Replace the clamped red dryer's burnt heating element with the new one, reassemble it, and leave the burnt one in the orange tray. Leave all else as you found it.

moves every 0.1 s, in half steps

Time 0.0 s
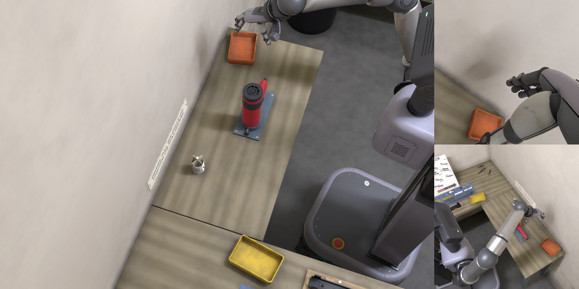C562 R517801500500600500413500549081t513490603i518589604m503590605r489590602e612764502

R501500497
hold
Re501492502
Re501484502
R500500500e500476504
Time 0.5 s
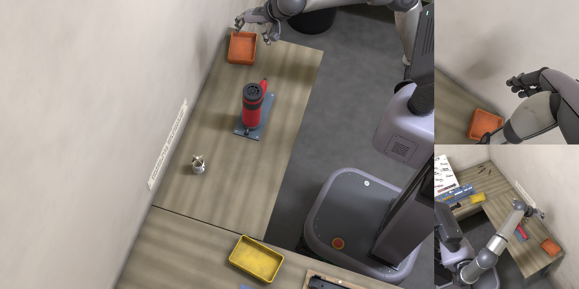C562 R517801500500600500413500549081t513490603i518589604m503590605r489590602e612763502

Re500468504
Re500462504
Re500456504
Re499454505
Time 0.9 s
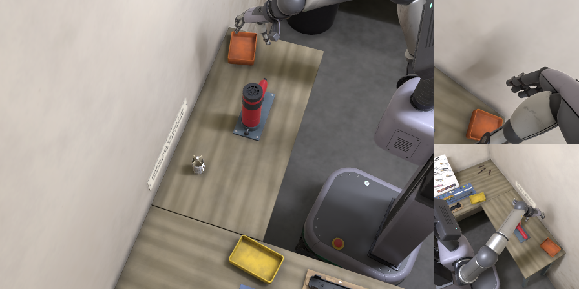C562 R517801500500600500413500549081t513490603i518589604m503590605r489590602e612757503

Re498452504
R501500497e497452502
Re497454502
Re494458501
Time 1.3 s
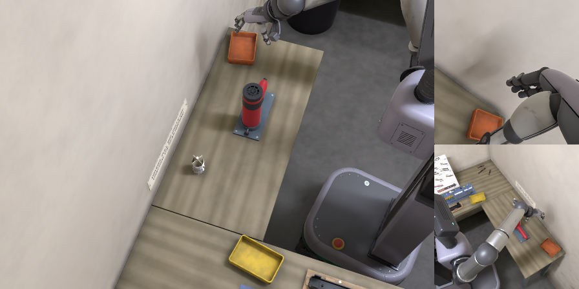C562 R517801500500600500413500549081t513490603i518589604m503590605r489590602e612749503

Re494462501
Re496468500
hold
R501498497e497484499
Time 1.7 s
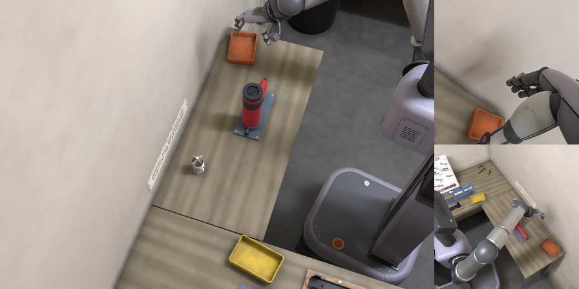C562 R517801500500600500413500549081t513490603i518589604m503590605r489590602e611743503

hold
hold
hold
hold
B500500504
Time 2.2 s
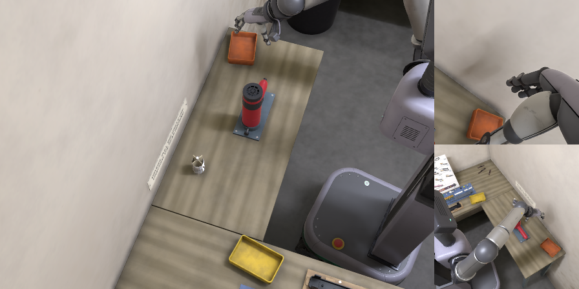C562 R517801500500600500413500549081t513490603i518589604m503590605r489590602e610742503

B500500513
B500500527
R499498498 B500500540
B500500552
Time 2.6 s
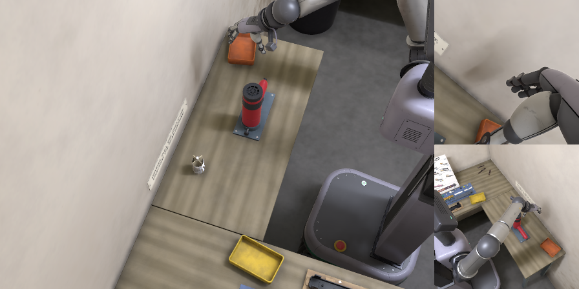C562 R512801489500600500409500541081t513490603i518589604m503590605r489590602e606742501

B500500562
B500500569
B500500574
B500500577
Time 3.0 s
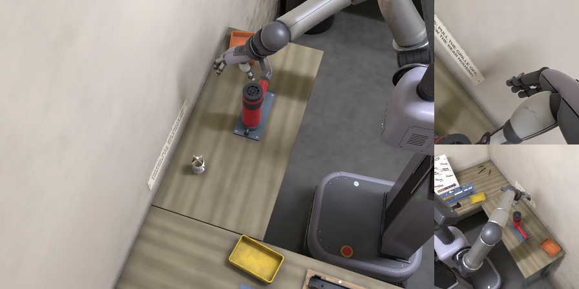C562 R503801462500600500402500521081t513490603i518589604m503590605r489590602e593742494

B500500577
B500500574
B500500569
B500500561
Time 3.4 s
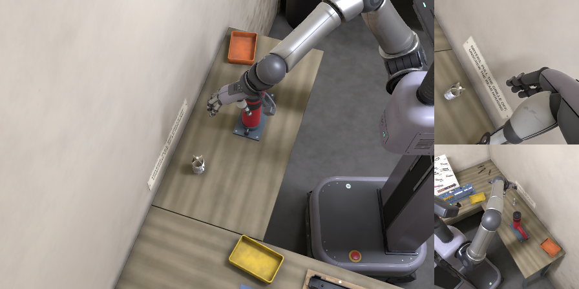C562 R501801432500600500400500500081t513490603i518589604m503590605r489590602e582742482

B500500551
B500500540
B500500527
B500500514
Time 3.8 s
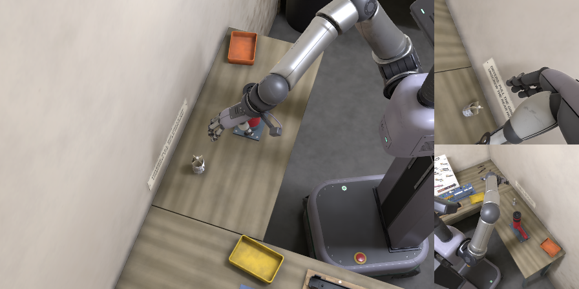C562 R502801418500600500401500489081t513490603i518589604m503590605r489590602e576742475

hold
hold
R504502511500502500500 B500500500
R509506525500504500500
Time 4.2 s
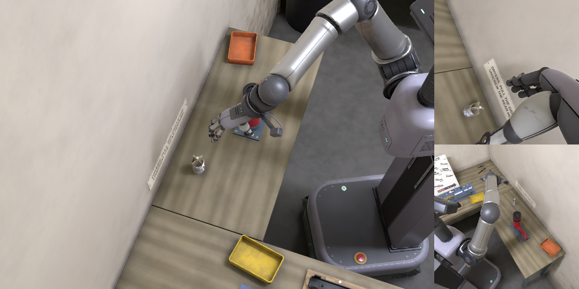C562 R502801418500600500401500489081t513490603i518589604m503590605r489590602e576742475

R516510544500508500500
R521514562500512500500
R526518582500516500500
R529522594500518500500e541484552
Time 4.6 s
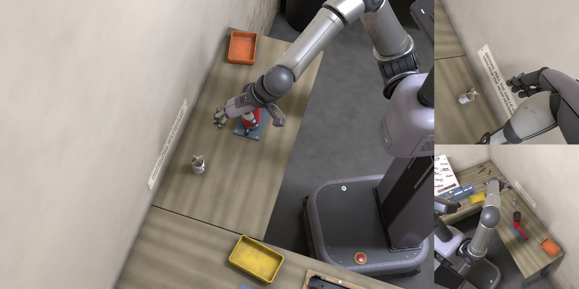C562 R506804430500600500400500497081t513490603i518589604m503590605r489590602e581740480

R532526604500520500500e544486558
R535528609500520500500e546490557
R534528607502520499500e547492554
R534524603502520499500e546494548
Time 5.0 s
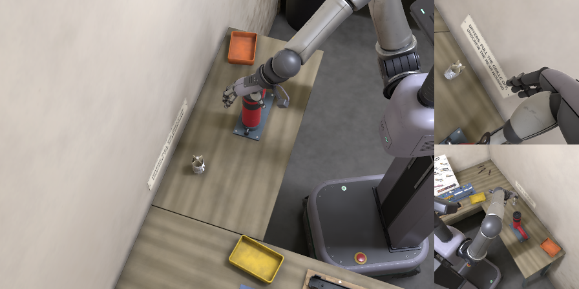C562 R511809449500600500400500508081t513490603i518589604m503590605r489590602e589737490

R528522590502518499500e540496542
R525518576500514500500e532500539
R518514556500512500500e518510543
R514510540e507516544
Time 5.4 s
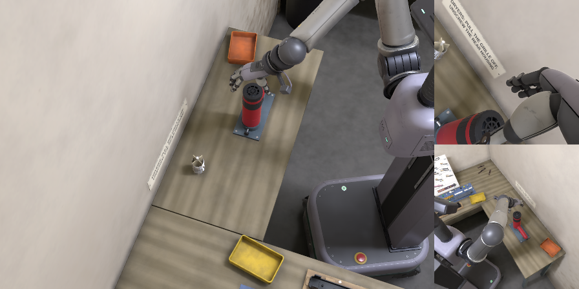C562 R515812461500600499401500517081t513490603i518589604m503590605r489590602e595737498

R508506523502506499500e500514532
hold
hold
hold
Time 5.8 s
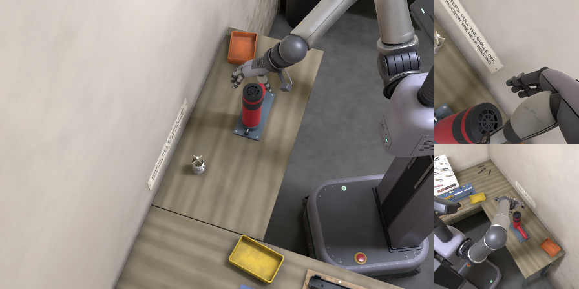C562 R516813464500600500402500519081t513490603i518589604m503590605r489590602e595739502

hold
hold
hold
R500498496
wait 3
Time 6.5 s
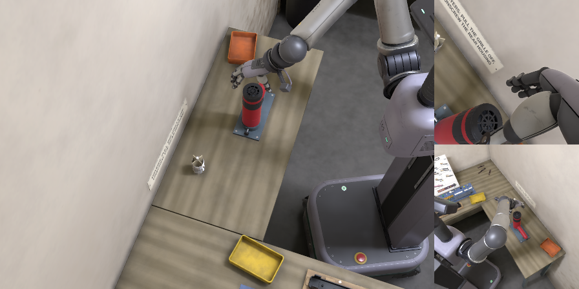C562 R516813463500600500402500519081t513490603i518589604m503590605r489590602e595739501

R507506508t500504501i500496501m500496500r500496500e501510518
R509512516i500495501m500495500r500495500e500518532
R507520517t500504501i500494501m500495500r500495500e496518530
R505526509t500504500i500497500m500499500r500496500
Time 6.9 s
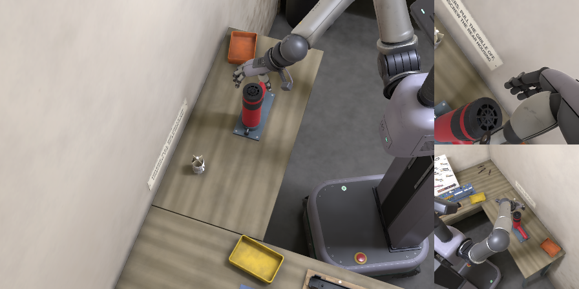C562 R517815466500600500402500519077t513494604i518583606m503585605r490584602e595741505

R503536501t500515502i500493501m500497500
R501542497t500502500i500499500
R501540497t500512501i500493501m500495500
R501532497t500495499i500503499m500499500
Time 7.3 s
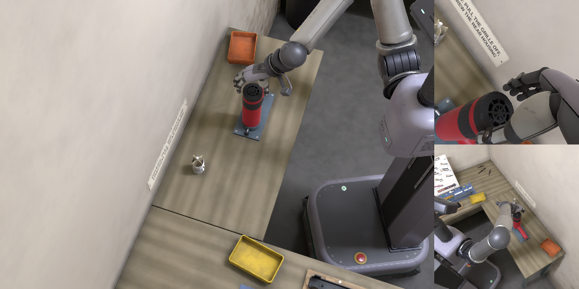C562 R517822466500600500402500519062t513504606i518577606m503581605r490582602e592742504

R501518497i500503499
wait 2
R502500499
hold
Rt500504500i500495500m500496500r500496500
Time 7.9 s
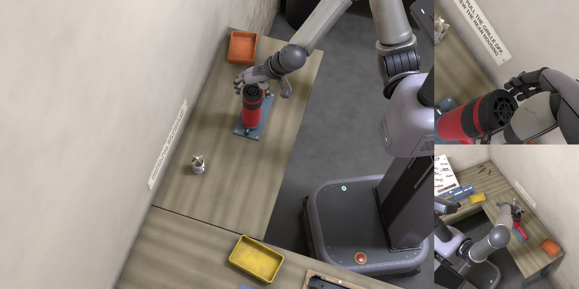C562 R517824466500600500402500519071t513497605i518581605m503582605r490582602e591742503

Ri500494500m500495500r500495500
Rt500504500i500494500m500495500r500495500
Rt500504500i500494500m500495500r500495500
Rt500504500i500494500m500495500r500495500
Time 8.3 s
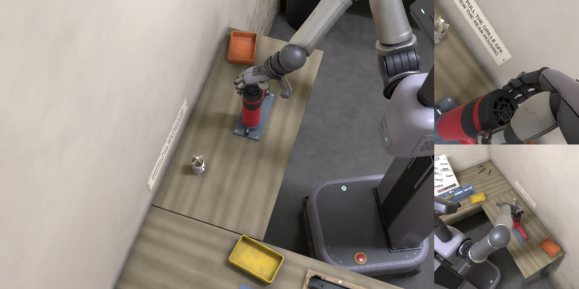C562 R517824466500600500402500519060t513502605i518574605m503576605r490576602e591742503

Rt500504500i500494500m500495500r500495500
Rt500504500i500499500m499500500r500495500
Rt500504500m500501500r500495500
Rt500504500i500496500m500498500r500495500
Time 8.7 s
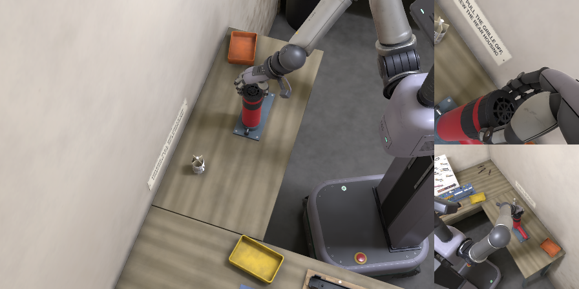C562 R517824466500600500402500519054t513506605i518572605m503574605r490570602e591742503

Rt501517498i500488499m500493499
Rt502529495i499481498m500489499r500496500
Rt502533493i499479497m500488498r500495499
Rt502534491i499478496m501486498r500495499
R502492499r501494499
R502488499t501534491
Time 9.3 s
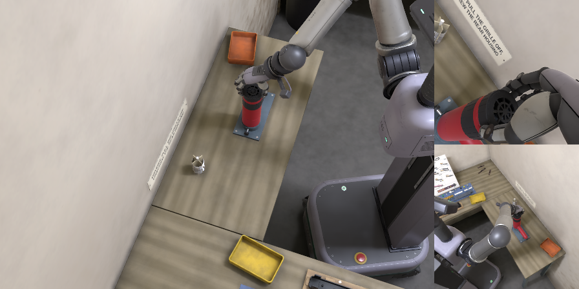C562 R517824466500600500402500519049t514509605i518569605m503572605r489568602e591742503

R502482499
R502476499
R502474499
R498468497500502500500
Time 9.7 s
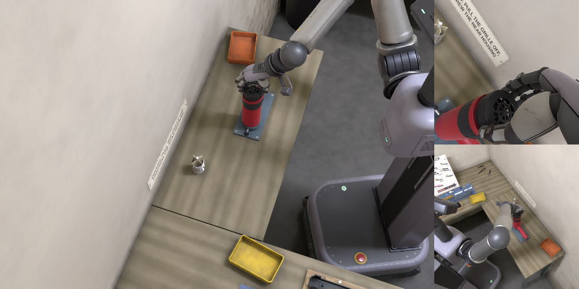C562 R517821466500600500402500519049t514508605i518569605m504572605r489568602e592741504

R490458490500504500500e505498501
R478454482500506500500e493498492
R455470470500508500500e467498471
R436498461500510500500e441502446
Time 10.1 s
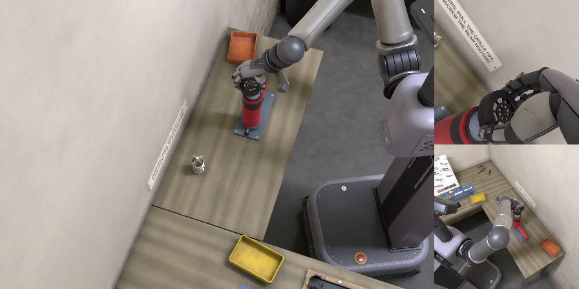C562 R514814464500600500402500522049t514508605i518569605m504572605r489568602e592741502

R425538453500512500500e421510430
R427572452501514502500e411522422
R437598458501514502500
R445610465501514502500
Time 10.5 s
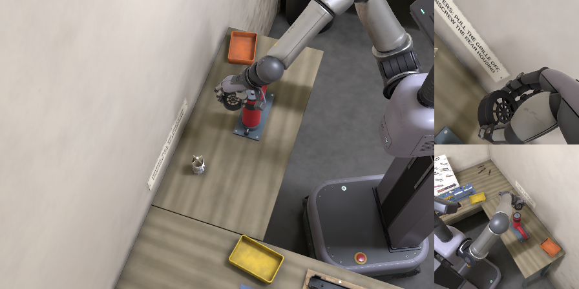C562 R501824457500600500404500530049t514508605i518569605m504572605r490568602e577744490

R454616471500514500500
R457618474500514500500e424560431
R460618474498514501500e428568438
R463614475499514503500e434574441
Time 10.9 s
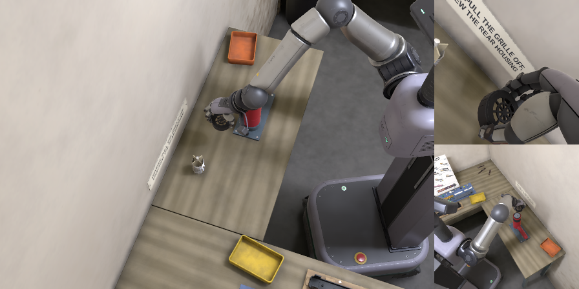C562 R493844452501600500407501538049t514508605i518569605m504572605r490568602e563754477

R466600478499512503500t500535491e445572448
R473586481501512502500e457568458
R480564486
R487546489500506500500
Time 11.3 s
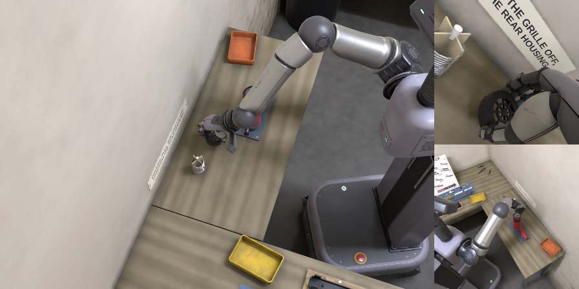C562 R487861449500600500410500544049t513508605i518569605m504572605r489568602e555766470

R492524493
hold
hold
hold
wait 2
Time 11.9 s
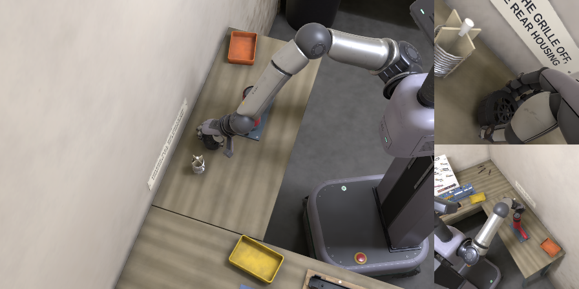C562 R486864448500600500411500545049t513508605i518569605m504572605r489568602e553769468

R503496501
hold
hold
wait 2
R502508499
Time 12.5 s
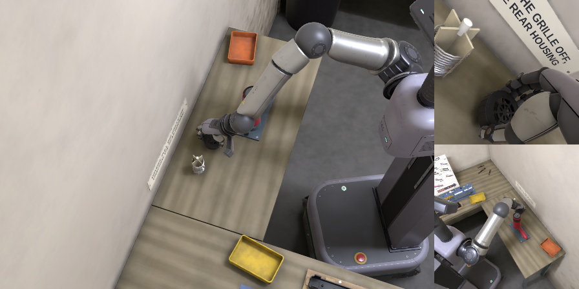C562 R486864448500600500411500545049t513508605i518569605m504572605r489568602e554768468

R501518497
R501522497
R501518497
R501512497
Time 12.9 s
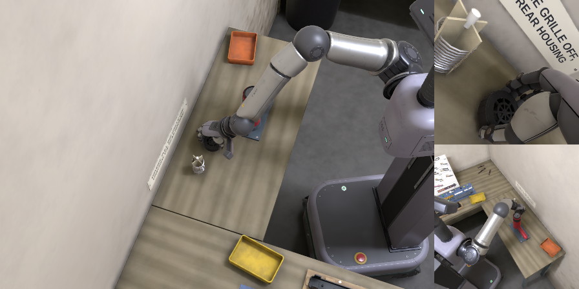C562 R486867448500600500411500545049t513508605i518569605m504572605r489568602e553771467

hold
hold
hold
R502502499500498500500t499518498i499489499m500494499r501497500
R502500499500496500500t501500500i500500501m500499500r500500501
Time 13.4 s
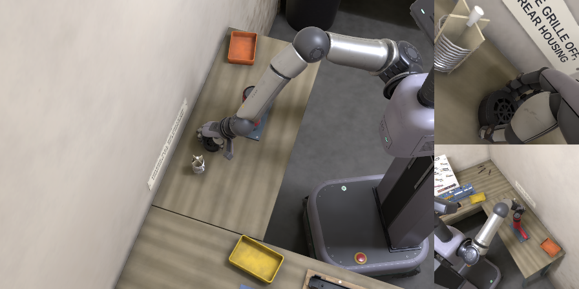C562 R486867448500600500411500545050t513508605i518569605m503572605r490568602e552771467

Rt500499500i500502500m500501500r500502500
R502498499500494500500t500498500i500503500m500503500r500503500
R502486499t500498500i500503500m500504500r500504499
R503470501500498500500t500492499i500507500m500508500r500507500
